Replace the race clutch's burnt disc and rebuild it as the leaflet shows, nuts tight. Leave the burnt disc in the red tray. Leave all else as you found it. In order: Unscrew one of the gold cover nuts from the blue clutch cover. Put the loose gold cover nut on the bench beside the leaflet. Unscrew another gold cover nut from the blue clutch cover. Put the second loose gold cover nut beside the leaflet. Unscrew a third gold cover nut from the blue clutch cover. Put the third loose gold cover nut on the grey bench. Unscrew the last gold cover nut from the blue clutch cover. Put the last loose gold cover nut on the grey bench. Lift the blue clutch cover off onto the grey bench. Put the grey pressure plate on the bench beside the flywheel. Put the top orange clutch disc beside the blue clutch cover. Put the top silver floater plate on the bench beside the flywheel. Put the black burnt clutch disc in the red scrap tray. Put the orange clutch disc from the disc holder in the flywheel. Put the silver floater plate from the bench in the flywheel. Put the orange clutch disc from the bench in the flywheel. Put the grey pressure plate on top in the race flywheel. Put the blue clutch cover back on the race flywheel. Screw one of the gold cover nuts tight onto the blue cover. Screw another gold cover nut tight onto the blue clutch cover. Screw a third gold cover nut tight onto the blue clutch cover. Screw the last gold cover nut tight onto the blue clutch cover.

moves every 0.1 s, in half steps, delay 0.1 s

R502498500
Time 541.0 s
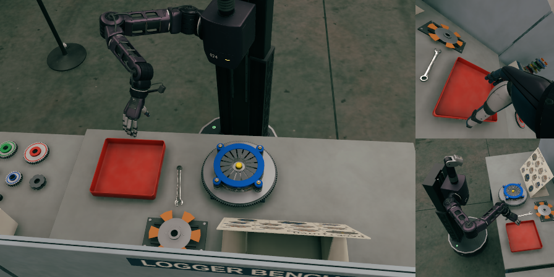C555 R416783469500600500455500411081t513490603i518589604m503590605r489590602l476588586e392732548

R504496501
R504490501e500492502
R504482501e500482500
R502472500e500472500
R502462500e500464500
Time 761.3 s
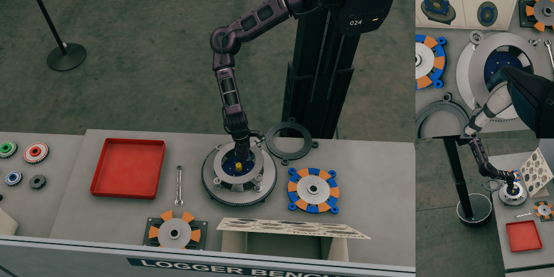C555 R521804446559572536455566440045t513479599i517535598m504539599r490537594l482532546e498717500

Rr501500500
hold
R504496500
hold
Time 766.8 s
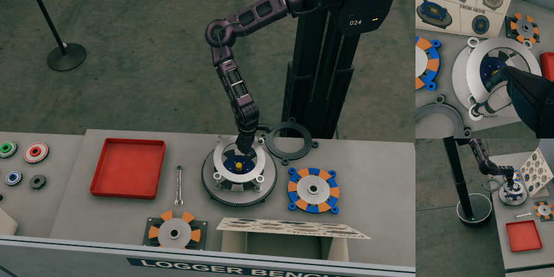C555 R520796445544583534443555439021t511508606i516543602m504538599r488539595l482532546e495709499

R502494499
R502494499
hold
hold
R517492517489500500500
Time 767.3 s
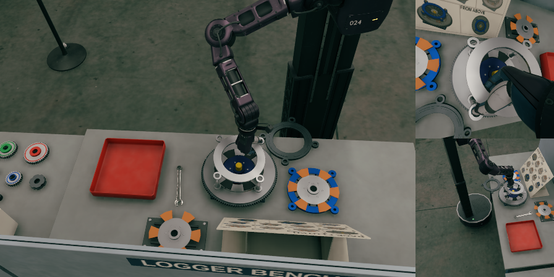C555 R521796445545583533443555439021t511508606i516543602m504538599r488539595l482532546e495709499

R537490535483498494500
R552488551485492493500
R553490555492486497500
R551492555498482501500
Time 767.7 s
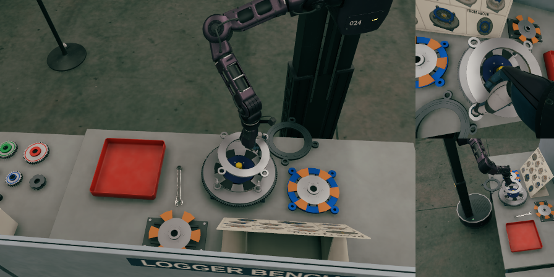C555 R526795451548583529446553434021t512508607i516543602m504538599r488539595l482532546e493704501

R551496555498480501500
R551498555498478501500
R552498557498478501500
R552496557498480501500
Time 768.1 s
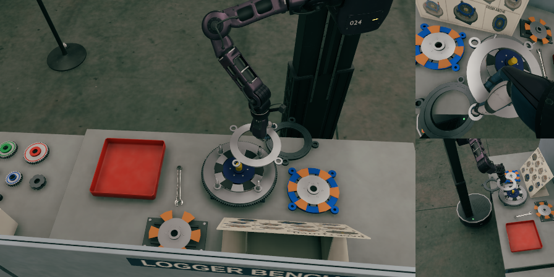C555 R537795463545582535458554427020t512508607i516543602m504538599r488539595l482532546e492703504

R549496556496480501500
R551496555496480501500
R551498555496480501500
R551498555498480501500
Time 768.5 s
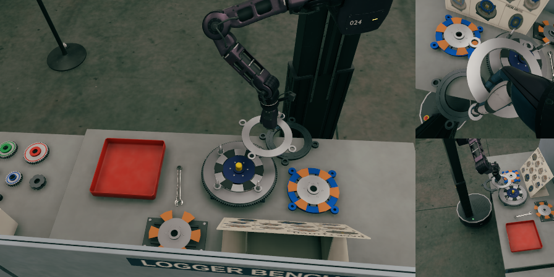C555 R546795474540582540468554422020t512508607i516543602m504538599r489539595l482532546e493706508

R551498555498480501500
R552496557498480501500
R551496555496480501500
R552496557496478500500
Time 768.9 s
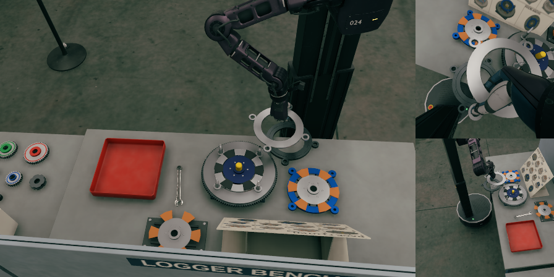C555 R556795485535582546480554419020t512508607i516543602m504538599r489539595l482532546e495711513

R551498555496480500500
R552498557496480500500
R548496552496482501500
R533496535498486501500
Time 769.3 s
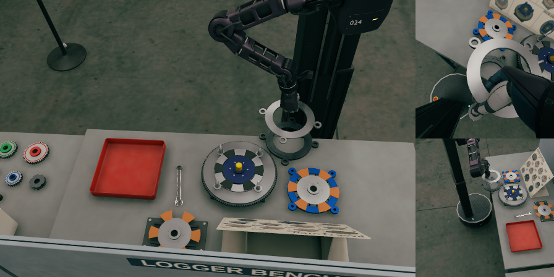C555 R564795495531582549490554416020t512508607i516543602m504538599r489539595l482532546e498716518

R516496513
hold
R500496496496500501500
hold
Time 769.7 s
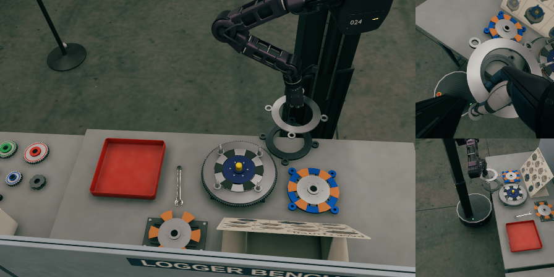C555 R568795500528581551496554416021t512508607i516543602m504538599r489539595l482532546e499719521

hold
B500498500
B499493500
B498485500
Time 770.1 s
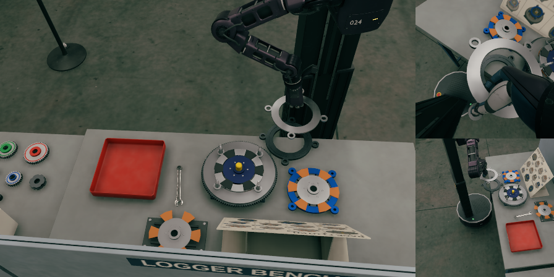C555 R568795500528581551496554416021t512508607i516543602m504538599r489539595l482532546e498719521

B497477499
B496469499
B494462499
B493456499
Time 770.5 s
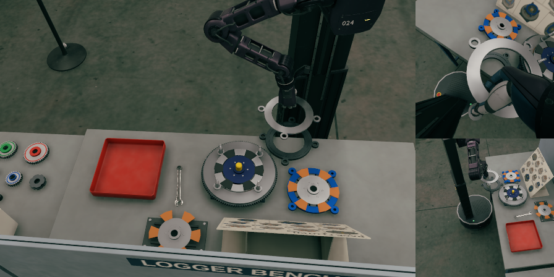C555 R559795499528581551496554416021t512508607i516543602m504538599r489539595l482532546e490719521

B493451499
B493446499
B492443498
B492441498
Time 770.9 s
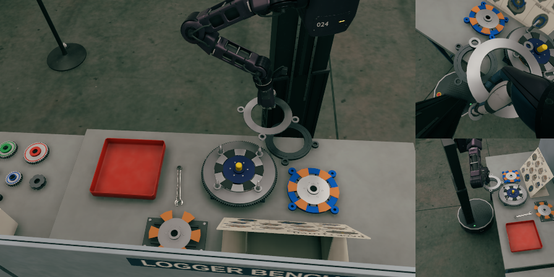C555 R535795499528581551495554416021t512508607i516543602m504538599r489539595l482532546e464719521

B492440498
B491439499
R504496499 B491441499
B492443499
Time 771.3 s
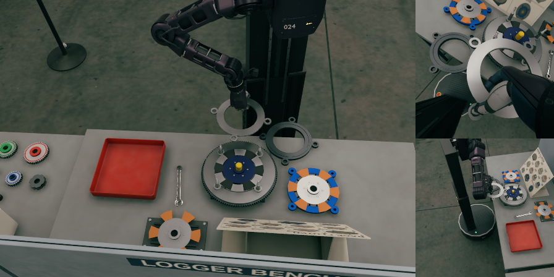C555 R509795499529581551495554416021t512508607i516543602m504538599r489539595l482532546e438719521

B493446498
B493450498
B494456499
B495462499
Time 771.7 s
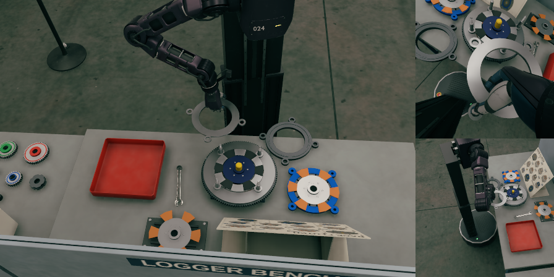C555 R487795500529581550495554416021t513508607i516543602m504538599r489539595l482532546e417719522

B495469499
B496476499
B498484500
B499492500
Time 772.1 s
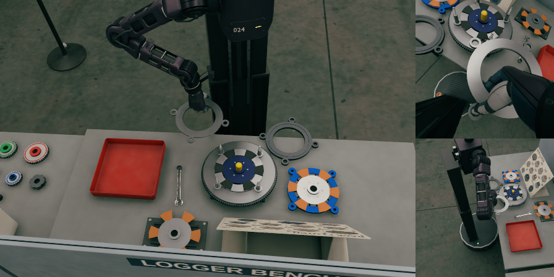C555 R475795500529581550494554416020t513508607i516543602m504538599r489539595l482532546e406719522

hold
hold
hold
hold
